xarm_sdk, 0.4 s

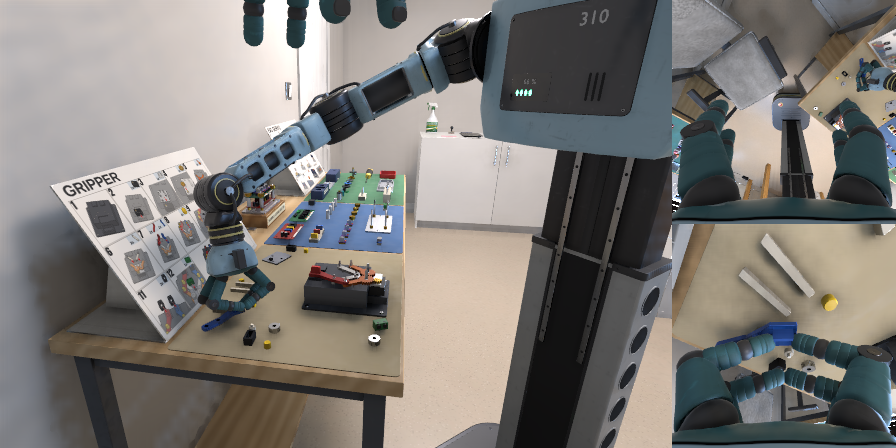R 544 -249 19, -3 27 -96, -99 -10 0, 12, tips 19 -15 108, 19 14 109, -19 7 105, -19 -6 105. L 563 87 448, 0 0 -100, 0 -100 0, 112, tips 19 66 131, 19 -66 131, -19 -66 131, -19 66 131. Base. Camera 695 350 401, -47 -82 -33, -87 50 0
right.set_servo_cartesian([543.7, -248.6, 19.1, 179.8, 15.8, -84.2])
right.set_gripper_position(93)
right.move_thumb(18.6, -14.6, 108.4)
right.move_index(18.6, 13.8, 109.2)
right.move_middle(-18.6, 6.8, 104.6)
right.move_ring(-18.6, -6.2, 104.7)
left.set_servo_cartesian([563.5, 86.8, 447.5, -179.9, 0.2, 0.1])
left.set_gripper_position(850)
left.move_thumb(18.6, 66.1, 131.0)
left.move_index(18.6, -66.1, 131.0)
left.move_middle(-18.6, -66.1, 131.0)
left.move_ring(-18.6, 66.2, 131.0)
base.move(0.0, 0.0, 0.0)

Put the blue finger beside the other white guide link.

right.set_servo_cartesian([512.0, -258.8, 86.4, 180.1, 15.8, -66.9])
right.set_gripper_position(0)
right.move_thumb(18.6, -8.0, 104.6)
right.move_index(18.6, 3.2, 102.8)
right.move_middle(-18.6, 5.5, 103.8)
right.move_ring(-18.6, -4.5, 103.7)
left.set_servo_cartesian([563.1, 86.8, 447.7, -180.0, 0.1, 0.1])
base.move(0.1, 0.0, 0.0)
